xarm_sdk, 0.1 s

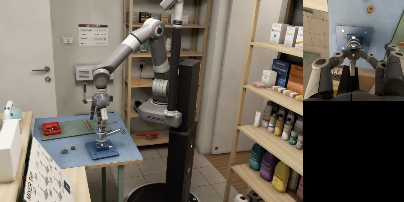R 265 400 175, 0 1 -100, 76 -65 0, 36, tips 0 -30 175, 30 98 175, 0 29 178, -30 98 175. Base. Camera -563 1661 834, 37 -87 -33, -91 -40 5
arm.set_servo_cartesian([265.1, 400.1, 175.4, -179.8, -0.3, 49.1])
arm.set_gripper_position(199)
arm.move_thumb(0.0, -30.1, 175.3)
arm.move_index(30.3, 98.0, 175.4)
arm.move_middle(0.0, 28.9, 177.6)
arm.move_ring(-30.3, 97.6, 175.5)
base.move(0.0, 0.0, 0.0)

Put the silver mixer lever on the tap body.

arm.set_servo_cartesian([264.8, 400.0, 175.9, -179.8, -0.2, 49.2])
arm.set_gripper_position(223)
arm.move_thumb(0.0, -48.1, 182.3)
arm.move_index(30.3, 111.0, 167.4)
arm.move_middle(0.0, 37.9, 182.6)
arm.move_ring(-30.3, 110.6, 167.5)
base.move(-0.1, 0.1, 0.0)
